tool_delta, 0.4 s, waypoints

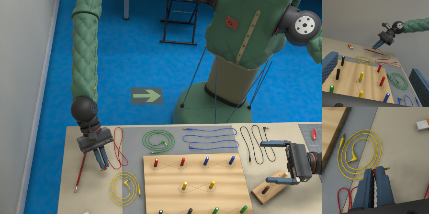R -103 1042 527, 34 74 -58, -86 0 -51, 6. L 412 870 474, -100 7 3, 2 -6 100, 110. Camera 1122, 7 79 60, 100 -9 0

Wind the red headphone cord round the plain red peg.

R544476484478501525495 L500500500500500500500
